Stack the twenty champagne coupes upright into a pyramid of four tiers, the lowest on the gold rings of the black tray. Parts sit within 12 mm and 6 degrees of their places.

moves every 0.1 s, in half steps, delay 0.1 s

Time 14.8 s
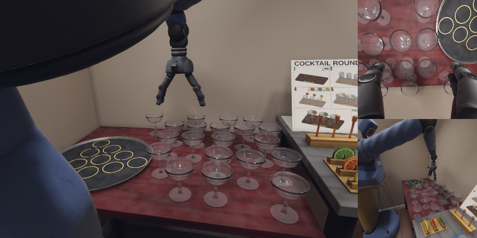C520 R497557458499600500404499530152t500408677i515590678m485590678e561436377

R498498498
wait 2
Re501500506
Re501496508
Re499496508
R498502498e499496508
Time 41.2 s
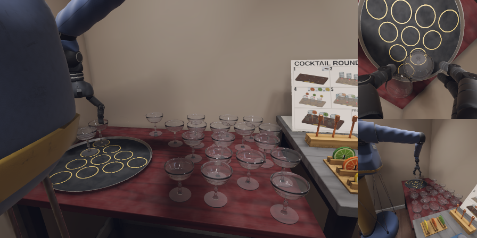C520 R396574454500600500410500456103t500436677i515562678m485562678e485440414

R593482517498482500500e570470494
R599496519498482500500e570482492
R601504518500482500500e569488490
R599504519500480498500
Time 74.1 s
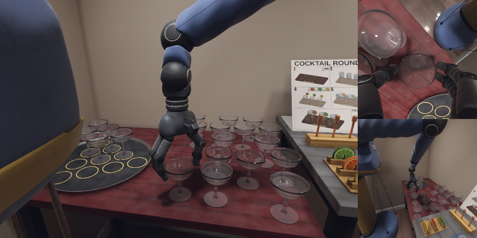C520 R495587383500600500413500450090t500442677i515554678m485554678e586445369

Rt500504500i500495500m500495500
Rt500504500i500495500m500495500
Rt500505500i500495500m500501500
Rt500499500i500495500m500501500
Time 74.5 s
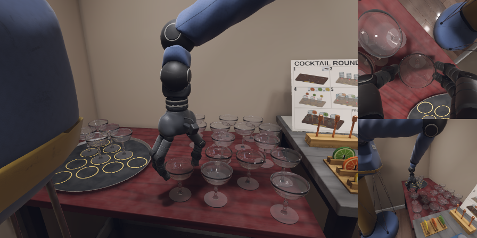C520 R495587383500600500413500450082t500445677i515550678m485551678e586445369

Rt500503500i500498500m500497500
Rt500507500i500495500m500493500
R498494498t500512499i500493499m500491499
R498476498t500511499e504482497
R496454499500502500500t500511499i500491499m500491499e505464493
R482434504500508500500
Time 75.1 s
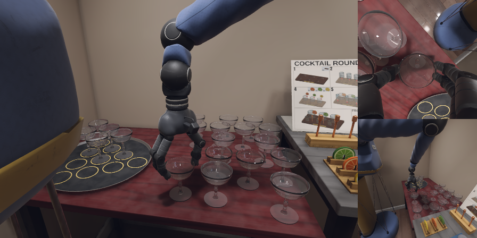C520 R495585383500600500413500450080t500447677i515549678m485550678e586443369

R467426513500516500500
R443436524498520498500
R420454533498522498500e438472559
R408466539500522500500e422478565
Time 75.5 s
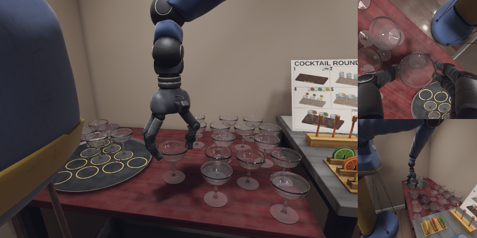C520 R488571386500600500409500459080t500447677i515549678m485550678e582434373

R407470541500520500500
R406474539500520500500
R406474539502522500500
R406472537502520500500e422490549
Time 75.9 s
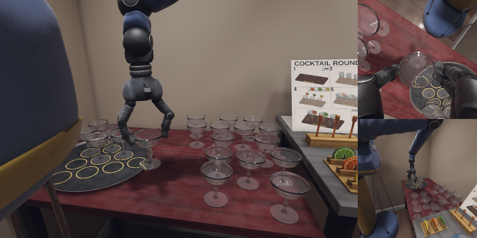C520 R469565395500600500403500475080t500447677i515549678m485550678e563430388

R406472537500520502500e421488543
R406472539500520502500e426492536
R408474539500522500500e426496534
R408472539502522500500e424494533
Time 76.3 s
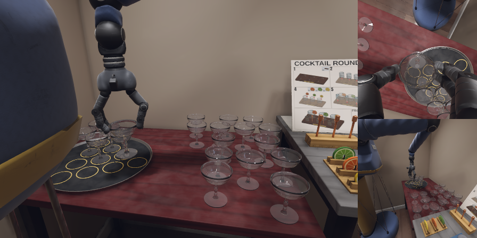C520 R449560404500600500400500491080t500447677i515549678m485550678e545428398

R406472539502520502500e425498530
R406474539500520502500e423498527
R408474539500520500500
R406474537502520500500e416490522
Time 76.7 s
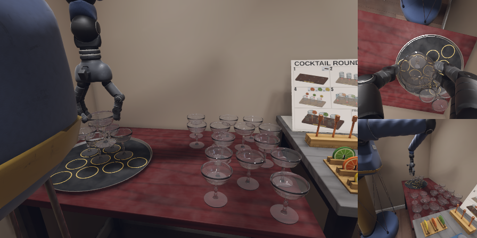C520 R429554413500600499400500507080t500447677i515549678m485550678e527426405

R406474537502522502500e407464517
R406478539502522502500e405464513
R407482541502520500500
R408500539500520500500
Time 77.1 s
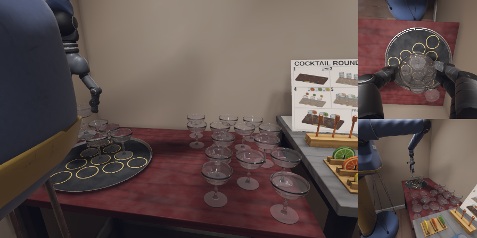C520 R408549423500600500403500523080t500447677i515549678m485550678e506420410

R414520536502522502500
R443554524502520502500e445554512
R473582510502520502500e465562509
R494594501502520502500
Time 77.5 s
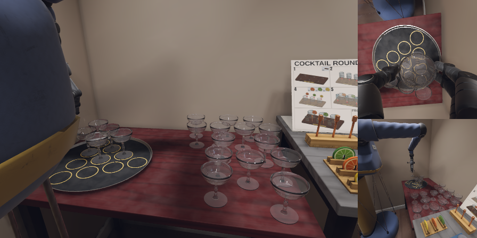C520 R391555430500600499408501539080t500447677i515549678m485550678e489427412

R500590498502520502500
R504574497502516500500
R502556498502510500500
R499528496
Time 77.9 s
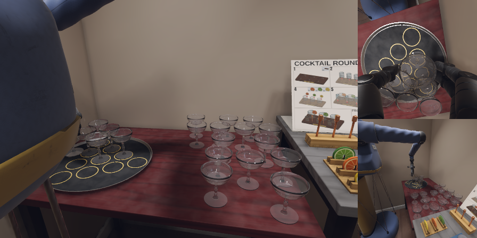C520 R390574431500600499414501551080t500447677i515549678m485550678e486442414

R499506496
hold
hold
R497510496500502500500
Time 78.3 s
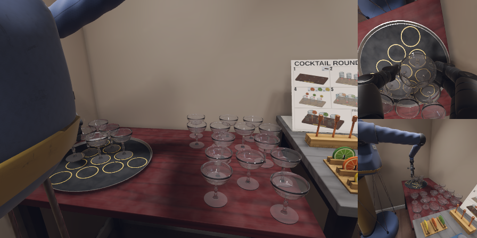C520 R390578431500600500415500553080t500447677i515549678m485550678e486445414

R495524497e490518501
R495528497e490516499
R498522498
R497516496
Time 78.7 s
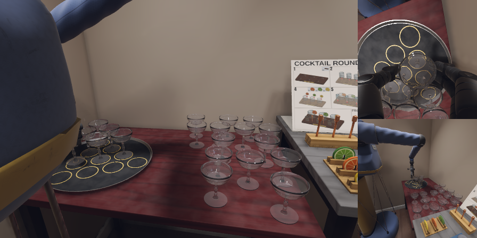C520 R390583430500600500416500554079t500447677i515549678m485550678e485448414

R499512494
hold
hold
R498500498
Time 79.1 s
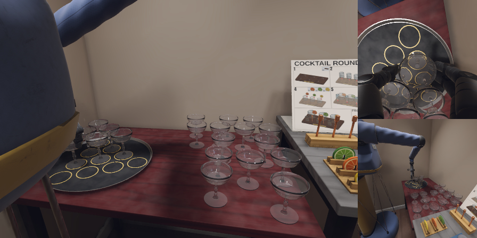C520 R390586430500600500416500554079t500447677i515548678m485550678e484450414

hold
R500496498
hold
R498498498
R498498498
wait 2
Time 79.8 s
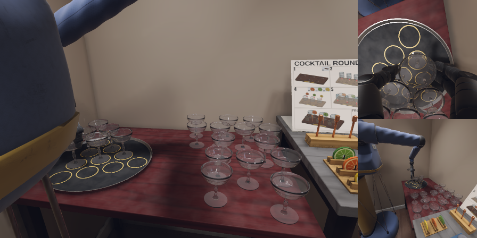C520 R390585430500600500416500554079t500447677i515548678m485550678e484450414

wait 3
Rt500505500i500496500m500496500
Rt500499500i500501500m500501500
Rt500498500i500502500m500502500
Rt500497500i500503500m500503500
Rt500497500i500504500m500504500
Rt500492500i500510500m500509500
Rt500492500i500511500m500510500
Ri500509500
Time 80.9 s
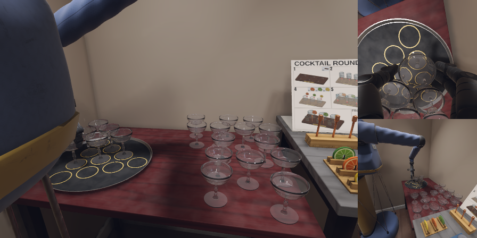C520 R390585430500600500416500554089t500442677i515553678m485555678e484450414

hold
hold
hold
hold
R500484498
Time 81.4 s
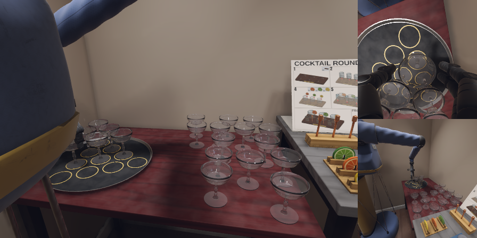C520 R390585430500600500416500554103t500436677i515562678m485562678e484450414

R498464498
R506442501500494500500
R519428503500484500500
R542432512500478500500e544440498
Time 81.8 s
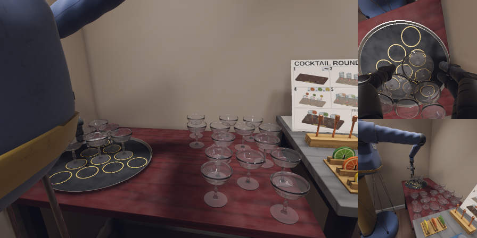C520 R391576431500600500414500551103t500436677i515562678m485562678e486445414

R569448519500474500500e560444494
R588466526498474500500e576458492
R597486527498474498500e579476489
R597494529500474498500e575480488
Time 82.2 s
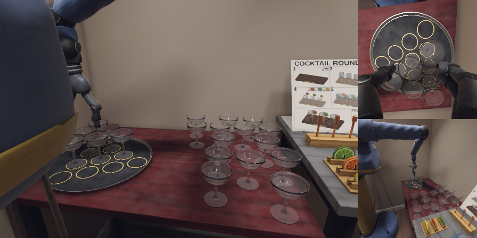C520 R407567435500600500406500533104t500436677i515562678m485562678e499433412

R595504527500474498500e571486486
R597502529500476500500e567484485
R594506525500476500500e564488483
R595504527500474500500e564488481
